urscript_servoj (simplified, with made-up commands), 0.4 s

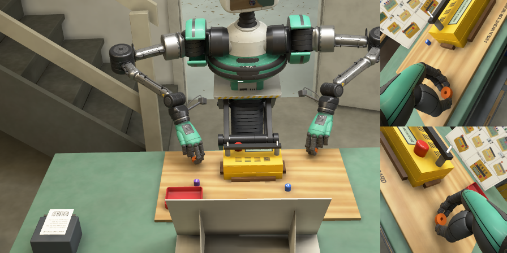R joints 97 72 -100 119 69 -45 26, 491 -201 33, 1 1 -100, 87 49 1, 22, tips 14 28 124, 24 64 125, 7 65 124, -10 43 56, -22 41 51. L joints 117 81 -123 129 66 -44 28, 443 227 29, 0 1 -100, -88 48 0, 21, tips 14 -28 124, 24 -64 125, 6 -64 125, -10 -43 56, -22 -42 51. Torso joints 233. Base. Camera 2077 -64 1151, -85 -8 -53, -6 100 -6
right: servoj([1.6899, 1.2516, -1.7447, 2.0850, 1.1997, -0.7903, 0.4570])
right: rq_move(198)
right: set_thumb([0.014, 0.028, 0.124])
right: set_index([0.024, 0.064, 0.125])
right: set_middle([0.007, 0.065, 0.124])
right: set_ring([-0.010, 0.043, 0.056])
right: set_little([-0.022, 0.041, 0.051])
left: servoj([2.0497, 1.4118, -2.1466, 2.2526, 1.1554, -0.7619, 0.4887])
left: rq_move(199)
left: set_thumb([0.014, -0.028, 0.124])
left: set_index([0.024, -0.064, 0.125])
left: set_middle([0.006, -0.064, 0.125])
left: set_ring([-0.010, -0.043, 0.056])
left: set_little([-0.022, -0.042, 0.051])
set_torso([0.233])
set_base([0.000, 0.000, 0.0000])

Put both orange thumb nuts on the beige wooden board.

right: servoj([1.7017, 1.2590, -1.7330, 2.0920, 1.2199, -0.8073, 0.4468])
right: rq_move(160)
right: set_thumb([0.015, 0.019, 0.124])
right: set_index([0.024, 0.074, 0.125])
right: set_middle([0.007, 0.075, 0.124])
right: set_ring([-0.010, 0.042, 0.058])
right: set_little([-0.022, 0.041, 0.053])
left: servoj([2.0624, 1.4189, -2.1312, 2.2593, 1.1806, -0.7828, 0.4752])
left: rq_move(161)
left: set_thumb([0.015, -0.019, 0.124])
left: set_index([0.024, -0.074, 0.125])
left: set_middle([0.006, -0.074, 0.125])
left: set_ring([-0.010, -0.041, 0.060])
left: set_little([-0.021, -0.040, 0.054])
set_base([0.000, 0.000, 0.0001])
